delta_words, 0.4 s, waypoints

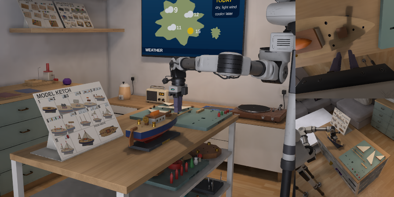R 147 378 1656, 0 100 -1, 53 1 85, 22. Base. Camera 521, 0 19 98, 100 0 0

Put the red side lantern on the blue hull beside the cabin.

R right 89 down 21 away 117 tipaway 0 B500500500
